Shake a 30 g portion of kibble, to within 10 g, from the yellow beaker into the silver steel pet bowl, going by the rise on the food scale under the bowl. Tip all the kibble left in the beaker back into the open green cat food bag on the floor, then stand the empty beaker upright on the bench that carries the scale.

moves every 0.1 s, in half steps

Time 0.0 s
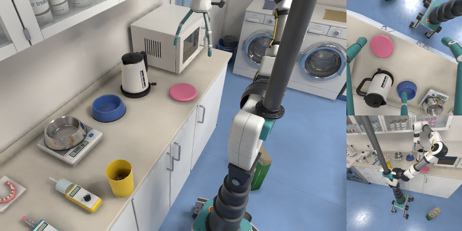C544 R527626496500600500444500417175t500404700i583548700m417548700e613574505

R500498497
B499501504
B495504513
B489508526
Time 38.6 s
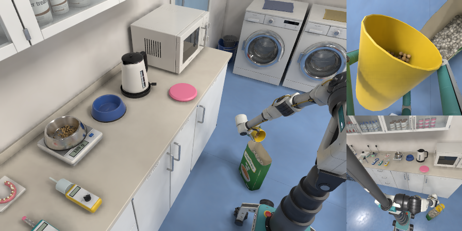C544 R659848559556580520429559462047t500431701i511506700m501508697e657718500

hold
hold
hold
hold
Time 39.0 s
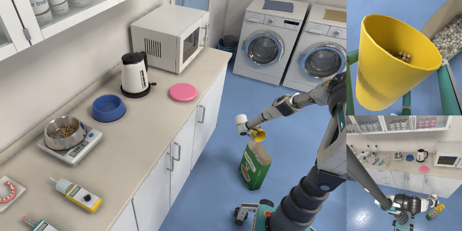C544 R659848559556580520429559462047t500431701i511506700m501508697e657718500

hold
hold
hold
hold
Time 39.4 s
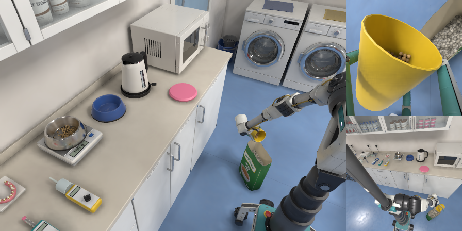C544 R659848559556580520429559462047t500431701i511506700m501508697e657718500

hold
hold
hold
hold
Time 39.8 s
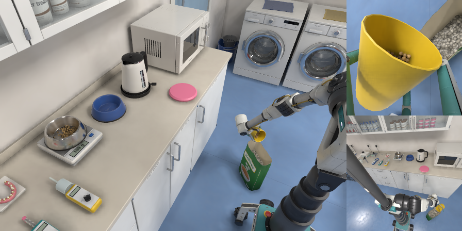C544 R659848559556580520429559462047t500431701i511506700m501508697e657718500

hold
hold
hold
hold
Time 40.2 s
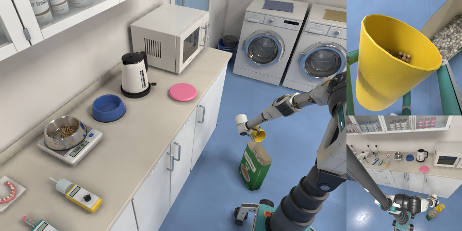C544 R659848559556580520429559462047t500431701i511506700m501508697e657718500

hold
hold
hold
hold
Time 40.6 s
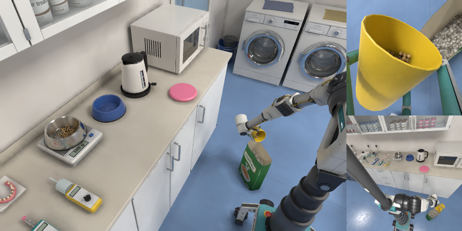C544 R659848559556580520429559462047t500431701i511506700m501508697e657718500

hold
hold
hold
hold
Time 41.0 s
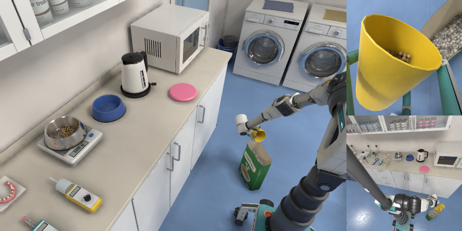C544 R659848559556580520429559462047t500431701i511506700m501508697e657718500

hold
hold
hold
hold
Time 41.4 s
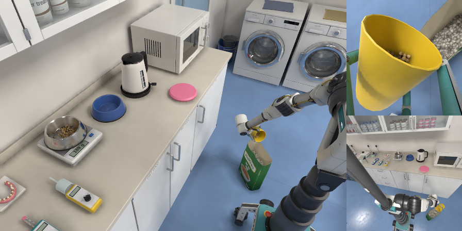C544 R659848559556580520429559462047t500431701i511506700m501508697e657718500

hold
hold
hold
hold
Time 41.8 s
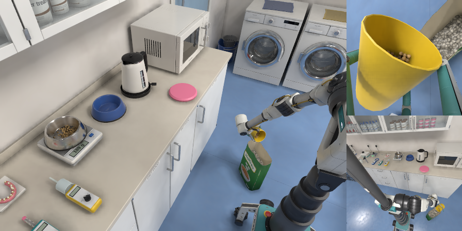C544 R659848559556580520429559462047t500431701i511506700m501508697e657718500

hold
hold
hold
hold
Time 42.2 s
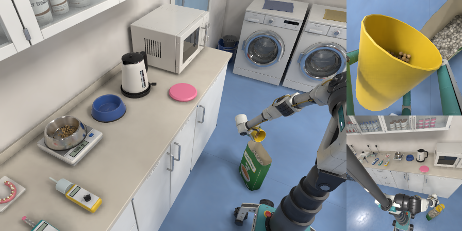C544 R659848559556580520429559462047t500431701i511506700m501508697e657718500

hold
hold
hold
hold
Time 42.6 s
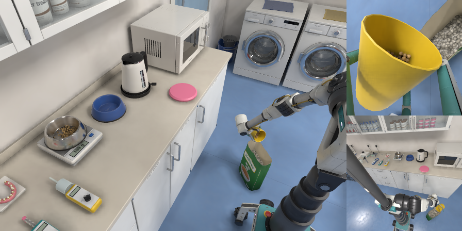C544 R659848559556580520429559462047t500431701i511506700m501508697e657718500

hold
hold
hold
hold
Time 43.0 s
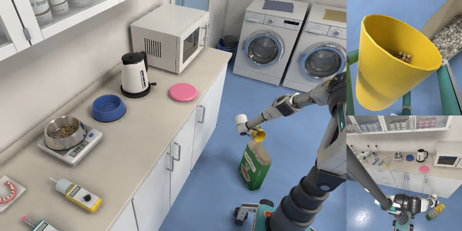C544 R659848559556580520429559462047t500431701i511506700m501508697e657718500

hold
hold
hold
hold
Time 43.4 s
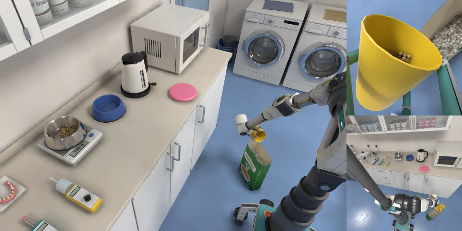C544 R659848559556580520429559462047t500431701i511506700m501508697e657718500

hold
hold
hold
hold
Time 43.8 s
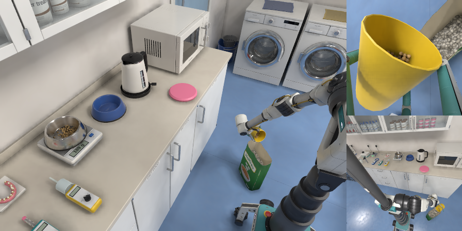C544 R659848559556580520429559462047t500431701i511506700m501508697e657718500

hold
hold
hold
hold
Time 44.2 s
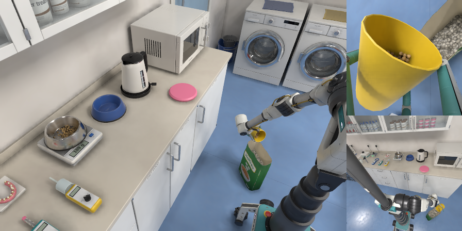C544 R659848559556580520429559462047t500431701i511506700m501508697e657718500

hold
hold
hold
hold
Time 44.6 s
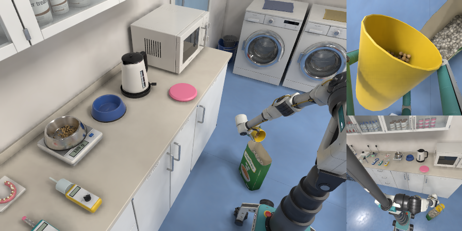C544 R659848559556580520429559462047t500431701i511506700m501508697e657718500

hold
hold
hold
hold
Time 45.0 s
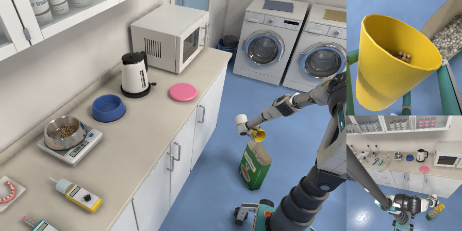C544 R659848559556580520429559462047t500431701i511506700m501508697e657718500

hold
hold
hold
hold
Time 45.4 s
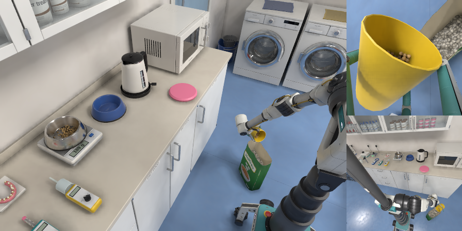C544 R659848559556580520429559462047t500431701i511506700m501508697e657718500

hold
hold
hold
hold
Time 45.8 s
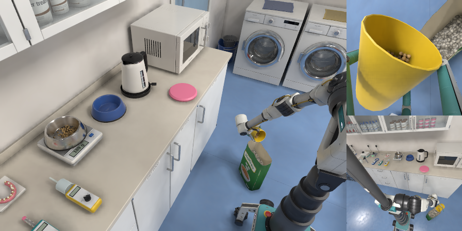C544 R659848559556580520429559462047t500431701i511506700m501508697e657718500

hold
hold
hold
hold
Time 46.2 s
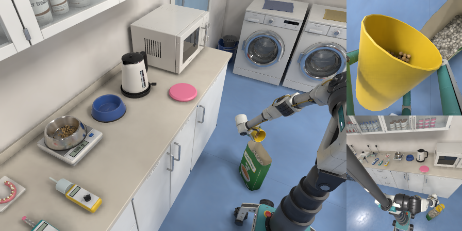C544 R659848559556580520429559462047t500431701i511506700m501508697e657718500

hold
hold
hold
hold
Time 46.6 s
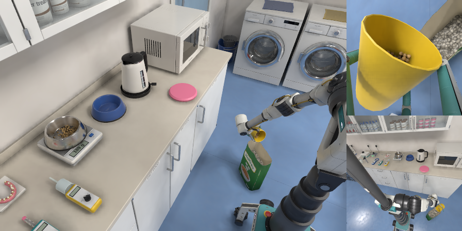C544 R659848559556580520429559462047t500431701i511506700m501508697e657718500

hold
hold
hold
hold
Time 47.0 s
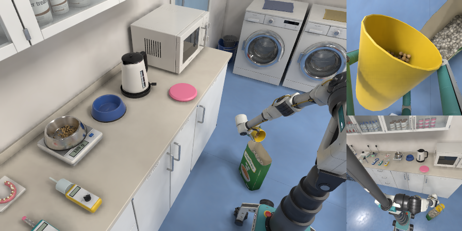C544 R659848559556580520429559462047t500431701i511506700m501508697e657718500

hold
hold
hold
hold
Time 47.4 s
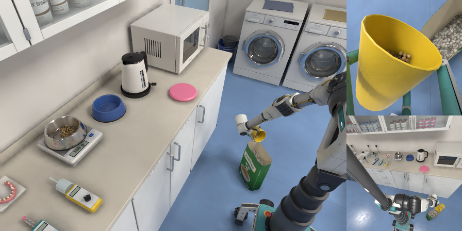C544 R659848559556580520429559462047t500431701i511506700m501508697e657718500

hold
hold
hold
hold
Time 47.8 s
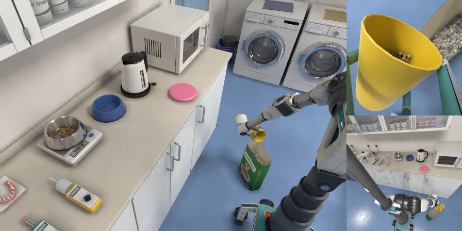C544 R659848559556580520429559462047t500431701i511506700m501508697e657718500

hold
hold
hold
hold
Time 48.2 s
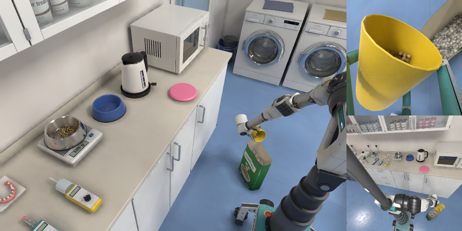C544 R659848559556580520429559462047t500431701i511506700m501508697e657718500

hold
hold
hold
hold
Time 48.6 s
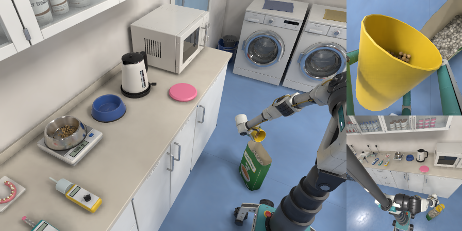C544 R659848559556580520429559462047t500431701i511506700m501508697e657718500

hold
R508506497516504505500
R515518496530506510500
R520526493544506515500
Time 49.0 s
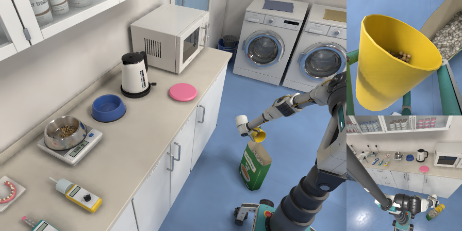C544 R659849559556580522428560465047t500431701i511506700m501508697e659718500

R517524492548504517500
R511516492546502515500
R507508492542500513500
R502500493536500511500
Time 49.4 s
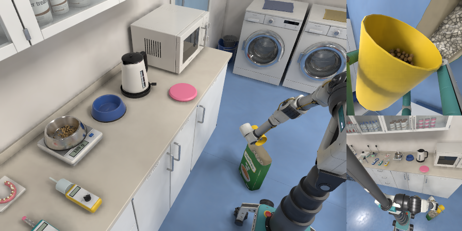C544 R661853560550576543422560484047t500431701i511506700m501508697e666721498

R501496492532500509500
R502492493529500508500
R503490490528500507500
R501488492528500507500
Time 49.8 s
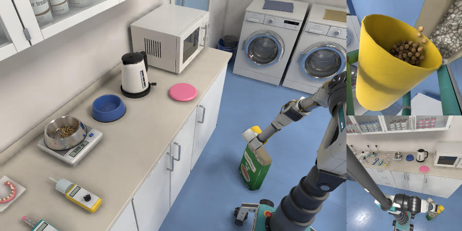C544 R661853560546570554419559493047t500431701i511506700m501508697e669723495

R502488489528500507500
R503486488530500507500
R503484488536500508500
R504482485542500509500
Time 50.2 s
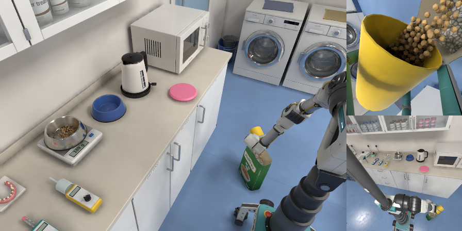C544 R662850559544562566417555503047t500431701i511506700m501508697e669725492

R502482483543498511500
R502484486533498508500
hold
hold
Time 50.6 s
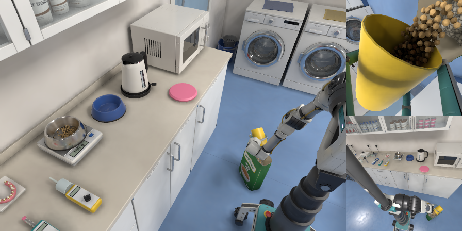C544 R662848558541550577414550513047t500431701i511506700m501508697e668729485

R503492498500500500500
R504478502488500497500
R503456508472500493500
R499434516461500491500
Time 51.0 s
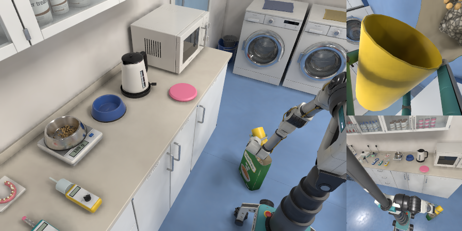C544 R662846558541553574415551511047t500431701i511506700m501508697e672726490

R496420515454500489500
R495412514452500489500
R494408512449500488500
R496406508448502487500
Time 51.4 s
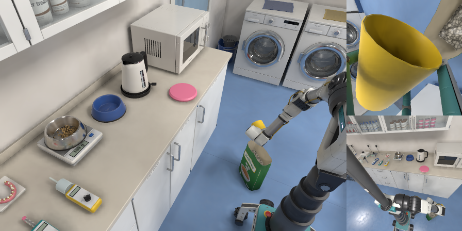C544 R662834560545567559418558496047t500431701i511506700m501508697e682711509

R496402505448502487500
R494400502448500487500
R492396499449500488500
R480388490450500493500
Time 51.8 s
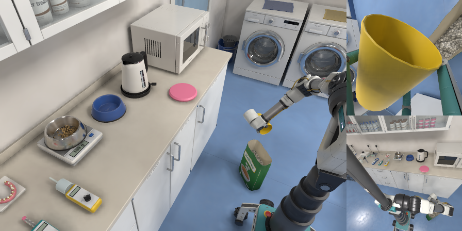C544 R662819559550578538423560479047t500431701i511506700m501508697e687696520

R463380480449502498500
R446374471451504504500
R431374461454506509500
R419378455461508514500
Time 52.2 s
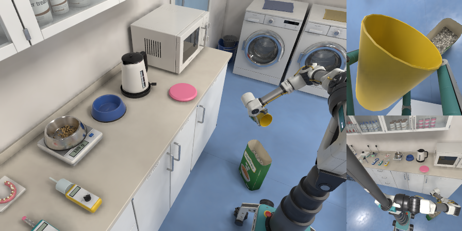C544 R654801554550585515422552465047t500431701i511506700m501508697e689682526

R414382452465510516500
R411386451468512517500
R410388450470512517500
R407392449472514519500
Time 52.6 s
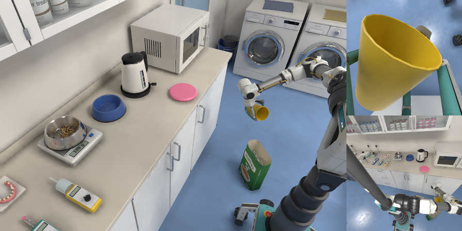C544 R640783545542591496416537461047t500431701i511506700m501508697e689674529

R406394448473514518500e484470512
R406396448474516519500e478474511
R403396447474514519500e477480510
R403398447476516521500e478488507
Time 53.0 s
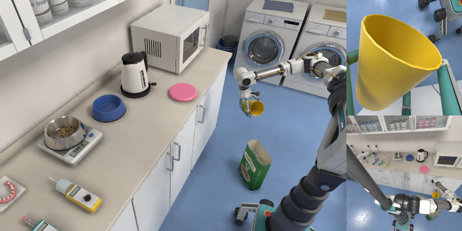C544 R624767536531593480410523464047t500431701i511506700m501508697e687669531

R402400446477516520500e475494506
R402402446477518520500
R401402447476518518500
R401404447474520519500
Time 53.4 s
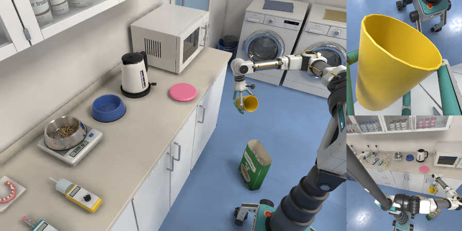C544 R607751527519592466405508470047t500431701i511506700m501508697e683668532

R401406447474520519500
R399408445474522519500
R398408446473522518500
R397410445473522518500
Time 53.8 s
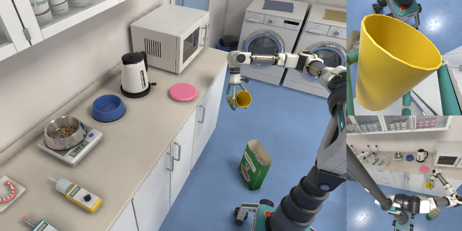C544 R590737517505587452402495481047t500431701i511506700m501508697e676669533

R395412446472524516500
R395416446472526516500
R394418444471526514500
R392420446471528514500
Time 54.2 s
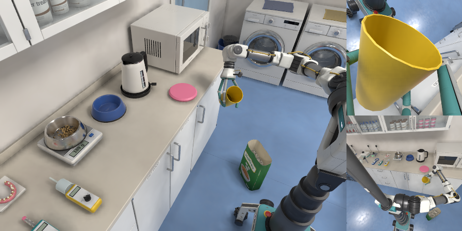C544 R572723508490579439401485496047t500431701i511506700m501508697e669672532

R389422445471528514500
R389424445470530513500
R387428445468530511500
R387432445468532511500
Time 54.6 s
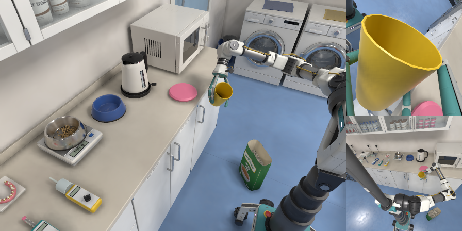C544 R553710499475566430403480515047t500431701i511506700m501508697e660675530

R384434444467534509500
R384436444466536508500
R383436443466536508500
R381438444465538506500
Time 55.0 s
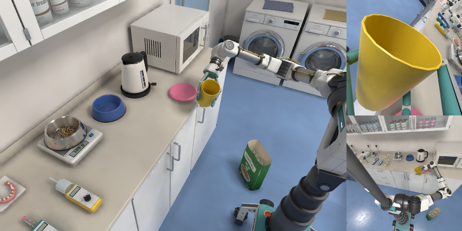C544 R533699490459552425409480537047t500431701i511506700m501508697e652679528

R380440442465538503500
R380442442464540502500
R380444442466540501500
R380446442467540499500
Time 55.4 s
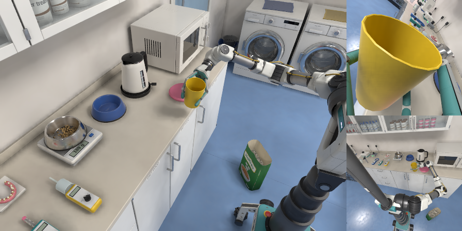C544 R512689481442536427419489558047t500431701i511506700m501508697e643683523

R383446443468540497500
R408456454473532498500
R445472469
R478486487493510500500
